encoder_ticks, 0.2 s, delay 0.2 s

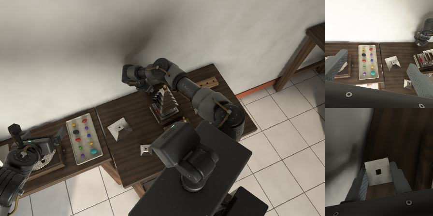R joints 77 18 -123 45 -69 -4 36, 608 -418 849, -2 -42 -91, -100 4 0, 39. L joints 103 47 -68 121 -71 -3 -54, 554 163 1317, 55 -52 -65, -69 -73 0, 110. Torso joints 847. Base. Camera 21 151 2095, 31 -36 -88, -78 -62 -2
2926,2258,644,2560,1266,1998,2461,39,3223,2581,1275,3426,1235,2010,1431,110,847,0,0,2048

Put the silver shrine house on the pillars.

3022,2326,649,2873,1269,1870,2414,29,3224,2581,1276,3427,1235,2010,1431,110,847,0,0,2048
